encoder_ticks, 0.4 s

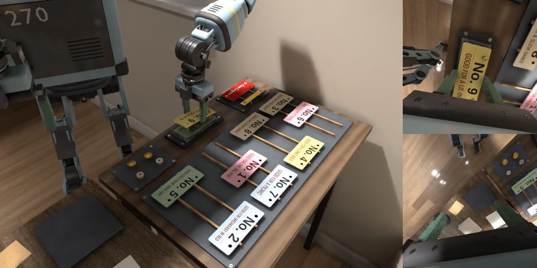R joints 98 27 -82 107 -95 96 -101, 425 -80 255, 0 0 -100, 0 100 0, 110. L joints 40 79 -69 136 50 -70 3, 230 333 54, 0 0 -100, 86 50 0, 57. Torso joints 487. Base. Camera 976 110 627, -73 24 -64, 32 95 -2
3161,2351,1116,3260,973,3146,902,110,2508,2944,1260,3599,2612,1247,2081,57,487,0,0,2048

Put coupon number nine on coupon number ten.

3161,2351,1116,3260,972,3146,901,110,2500,2936,1255,3589,2600,1253,2082,51,487,0,0,2048
